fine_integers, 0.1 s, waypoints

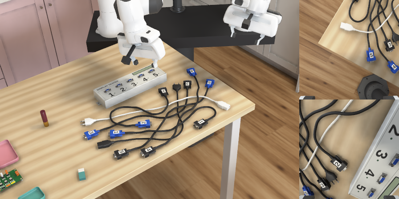R 698 -155 951, 9 17 -98, -54 -82 -19, 80. L 667 234 1026, 26 -27 -93, -43 -89 14, 79. Camera 2045 -56 1852, -78 -5 -63, -2 100 -6
69775,-15473,95099,-28303,8501,-561,8000,66718,23360,102589,28206,-6101,4694,7899

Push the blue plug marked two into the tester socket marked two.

71848,-16204,94285,-27061,10428,-403,4000,69280,21914,102130,27181,-7417,6201,4700
